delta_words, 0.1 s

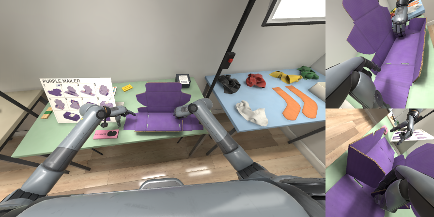R 118 637 422, 1 95 30, -100 0 5, 0, tips 17 42 121, 24 54 124, 6 55 123, -13 55 120. L -234 593 378, 14 99 2, -68 11 -73, 70, tips 17 12 122, 29 -104 124, 6 -44 75, -13 -40 67. Base. Head -4 52. Camera 662, 0 79 62, 100 0 0

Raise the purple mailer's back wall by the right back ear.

R right 3 down 11 away 2 tipnear 1t505529484i498481491m500492496r500497499 L right 5 down 10 away 15 tipaway 2 ccw 8 tipright 3 close 6t500496501i499507501m500500500r500500500 B500500500
